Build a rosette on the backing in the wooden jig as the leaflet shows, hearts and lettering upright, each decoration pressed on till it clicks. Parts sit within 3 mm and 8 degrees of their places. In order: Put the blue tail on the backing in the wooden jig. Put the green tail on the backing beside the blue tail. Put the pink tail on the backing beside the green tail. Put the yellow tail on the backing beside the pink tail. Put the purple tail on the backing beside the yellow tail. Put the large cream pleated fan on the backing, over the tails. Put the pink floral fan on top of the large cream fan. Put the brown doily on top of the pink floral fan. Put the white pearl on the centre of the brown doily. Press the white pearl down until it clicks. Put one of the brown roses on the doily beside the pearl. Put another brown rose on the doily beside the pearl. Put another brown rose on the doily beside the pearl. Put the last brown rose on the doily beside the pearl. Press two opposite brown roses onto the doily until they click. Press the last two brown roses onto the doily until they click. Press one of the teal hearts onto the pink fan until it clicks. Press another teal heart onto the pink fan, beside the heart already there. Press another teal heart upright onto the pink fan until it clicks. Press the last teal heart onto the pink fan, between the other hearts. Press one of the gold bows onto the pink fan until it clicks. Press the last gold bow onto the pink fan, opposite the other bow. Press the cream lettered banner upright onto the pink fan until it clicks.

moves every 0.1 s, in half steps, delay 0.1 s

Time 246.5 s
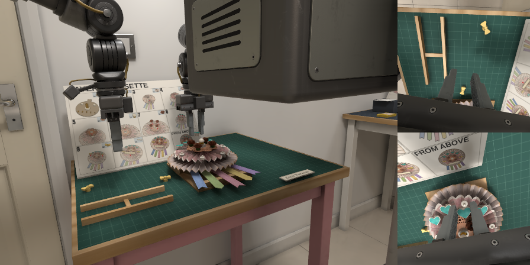C513 R496548445500600500590500543023e550448439 L448543395500600500474500597026e406448360

hold
hold
R500512500
R502522500498500500500
R502526499
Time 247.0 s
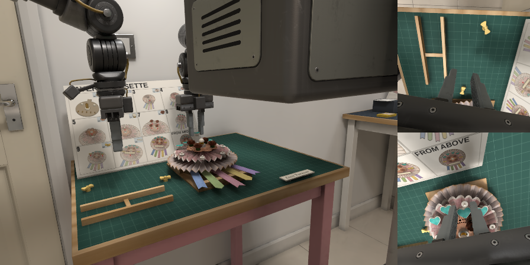C513 R496548445500600500590500543023e549448439 L448543395500600500474500597026e406448360

R500520500
R500516500
R500514500
R500514498
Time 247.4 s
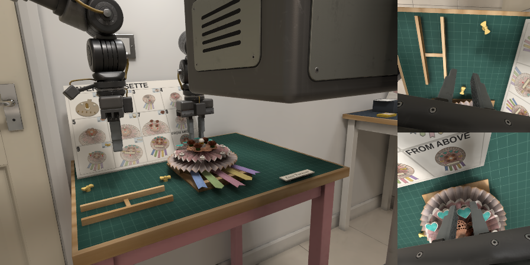C513 R496553445500600500590500543023e549452439 L448543395500600500474500597026e406448360

R500514498
R500512500
R500514498
R500514498
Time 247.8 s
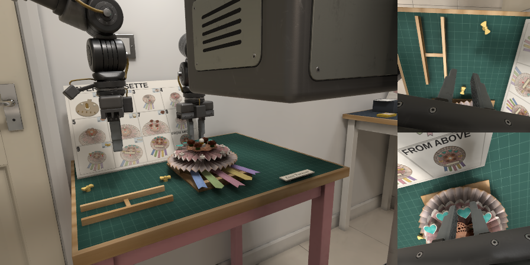C513 R496555445500600500590500543023e548453439 L448543395500600500474500597026e406448360

hold
R502514499
hold
hold
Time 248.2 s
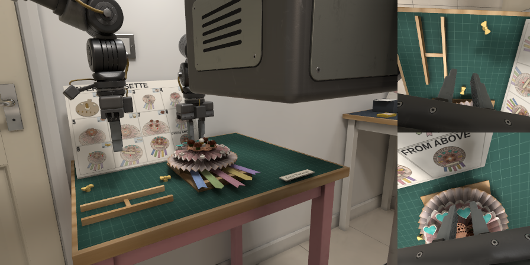C513 R496555445500600500590500543023e549453439 L448543395500600500474500597026e406448360

hold
R500514498
hold
hold
R500506498
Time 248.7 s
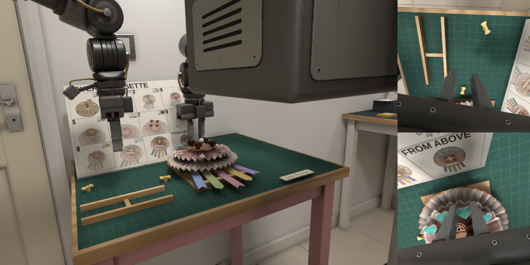C513 R496555445500600500590500543023e548453439 L448543395500600500474500597026e406448360

R500500498500500500510
R500498498500500500503
R500496498
R500486498
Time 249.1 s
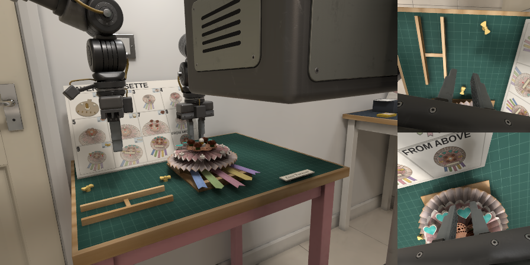C513 R496555445500600500590500543024e549453439 L448543395500600500474500597026e406448360

R503472497
R507454477
R511444455500500500480
R514456433
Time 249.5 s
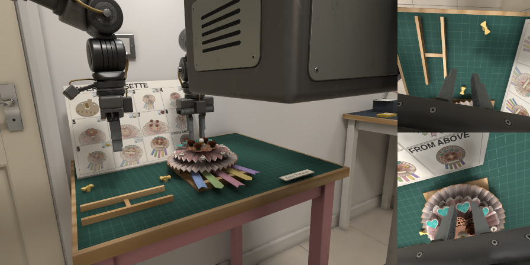C513 R496549443500600500590500543026e550449440 L448543395500600500474500597026e406448360

R515474426
R515494436498500500500
R510504457
R505512479
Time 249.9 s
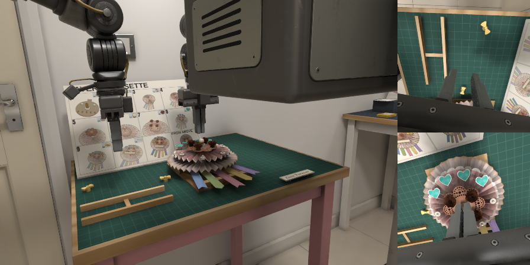C513 R499543429500600500590500543003e552444440 L448543395500600500474500597026e406448360

R502516492
R500516498
R500512500
R500506500
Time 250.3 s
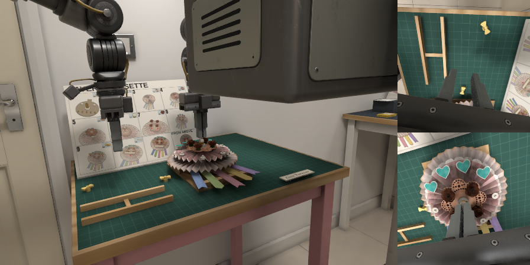C513 R499546427500600500590500543003e551446440 L448543395500600500474500597026e406448360

hold
hold
R502508500
R502514500
hold
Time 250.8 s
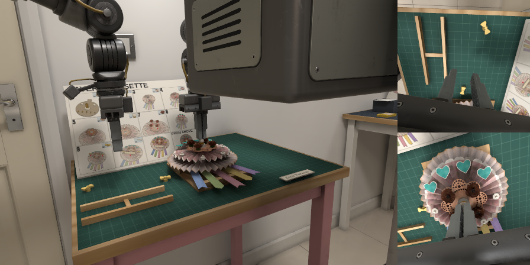C513 R499547427500600500590500543003e551447440 L448543395500600500474500597026e406448360

hold
hold
R502504500
R502490500
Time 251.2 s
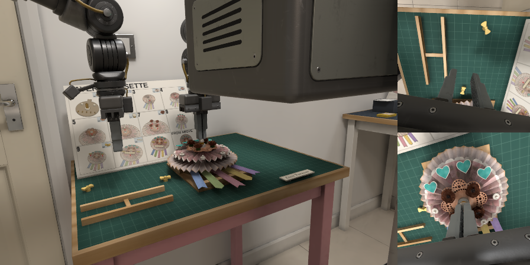C513 R499547427500600500590500543003e551447440 L448543395500600500474500597026e406448360

R500474500
R497460497500496500500
R483450484500472502500
R466446471499446504523
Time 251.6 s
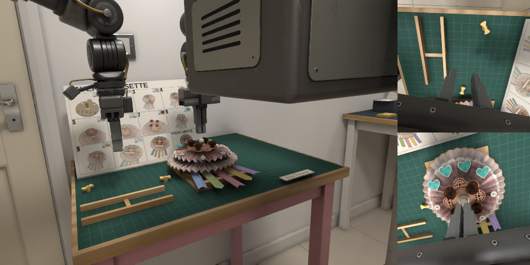C513 R499541427500600500589500545003e552444440 L448543395500600500474500597026e406448360

R449462461501424506500
R440486457500412508500
R439520455502408509500e448498459
R442548458503410507500
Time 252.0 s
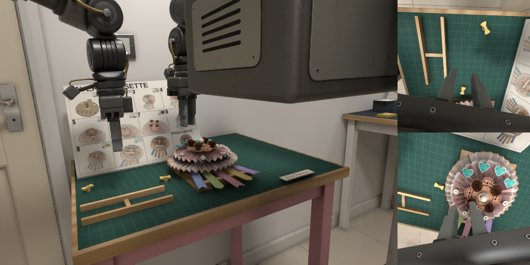C513 R489535419496600499553503585026e546437434 L448543395500600500474500597026e406448360

R448572461504416507500e448552469
R451586464504424509500e454574477
R458584468503436507500e465584484
R467572474503448507500e475578486
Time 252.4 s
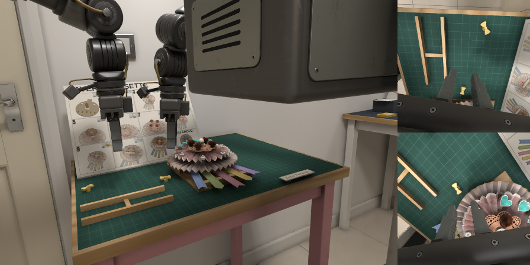C513 R478550411492600498498502600026e535445427 L448543395500600500474500597026e406448360

R477550482503464505500e485556492
R486532489503476505500e493540494
R493514494501488502500
R499506498
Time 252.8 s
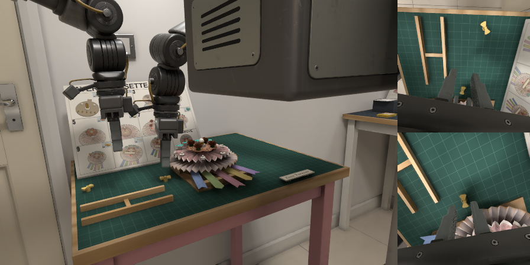C513 R474559407490599497474500597026e531458425 L448543395500600500474500597026e406448360

hold
R500500500
hold
R500508500
R500526502e500532500
R500540502e500544498
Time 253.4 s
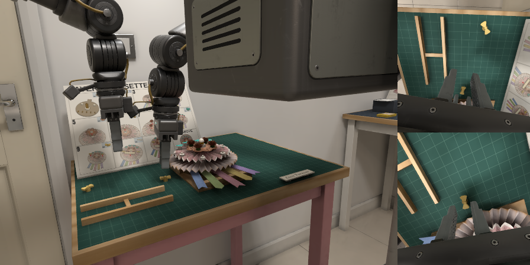C513 R473560407490599497474500596026e531459425 L448543395500600500474500597026e406448360

R500546500e496542493
R500540500e496534493
R500522500e499524498
R500510500e502514500
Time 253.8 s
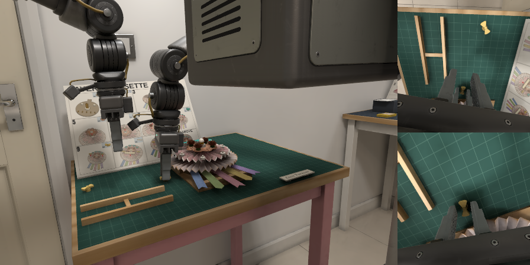C513 R473568408490599497474500596026e531467424 L448543395500600500474500597026e406447360

Re500506500
hold
R500498500500500500481
hold
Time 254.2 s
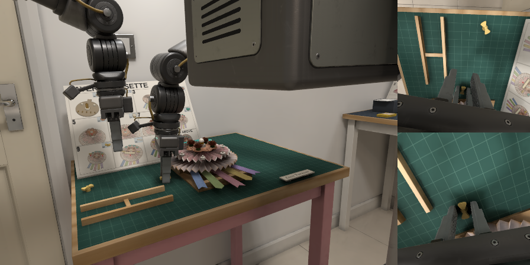C513 R473570408490599497474500597026e531469424 L448543395500600500474500597026e406447360

hold
hold
hold
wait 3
L490504500500490500500
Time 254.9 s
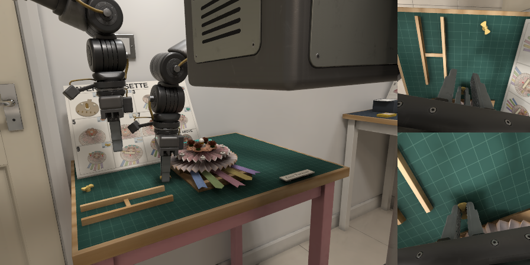C513 R473570408490599497474500597013e531469424 L448543395500600500474500597026e406448360

L477510503500478500500
L456522504500458500500
R500498500 L439530506500442500500
R500486500 L427536505500430500500
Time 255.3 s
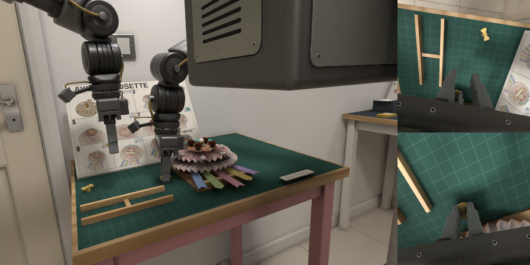C513 R473570408490599497474500597013e531469424 L444545396500600500460500592026e404450358

R500468500 L424536507500428500500
R502440500 L433536507500436502500
R507416506500496500500 L448532504500450502500e491518486
R522406520500488500500 L469528503502468500500
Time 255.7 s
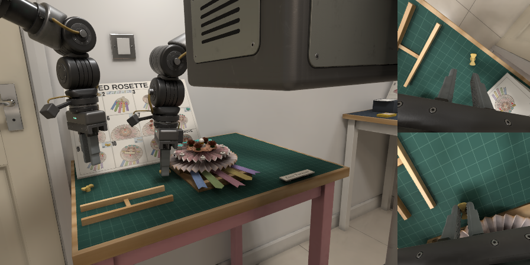C513 R473563408490599497474500597013e532464425 L429552397500600499422501562026e400456352

R542416532500482500500 L485522501502486500500
R552442541500478500500 L498512501
R552472543500478498500 L501504502500500502500
R536498529499484498500
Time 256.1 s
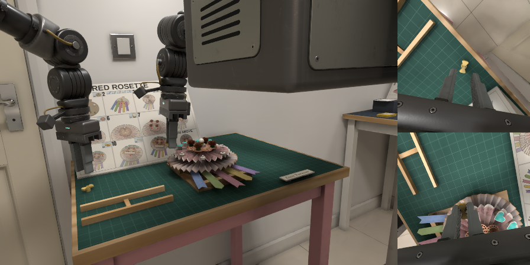C513 R480547413489599497463499593013e540451433 L424557397500600500414500550026e399459351

R517512514498490500500 L500500500500500500500
R505512503500496500500
hold
hold
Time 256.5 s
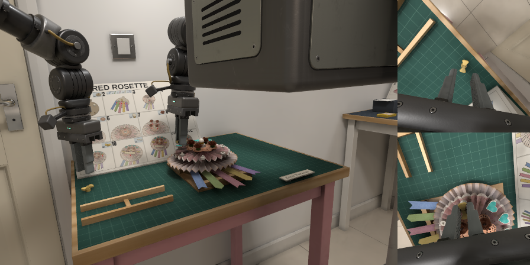C513 R485548417490599495456500590013e544450436 L425557397500600500413500550026e399459351

hold
hold
hold
R500510500500498500500
